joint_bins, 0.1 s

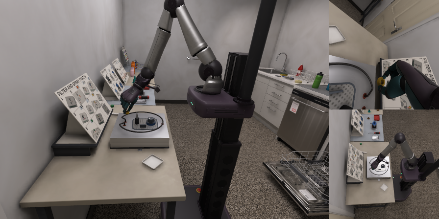R joints 26 37 7 123 -78 -30 -3, 483 -45 191, 30 -18 -94, 53 85 1, 10, tips 15 30 125, 15 66 126, 7 45 62, -10 43 56, -22 41 51. Torso joints 883. Base. Camera 376 847 589, -10 -91 -40, -99 9 6

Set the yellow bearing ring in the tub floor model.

134 129 123 128 121 122 126 1 128 128 128 128 128 128 128 128 128 128 128 128 128 128 128 128 128 128 128
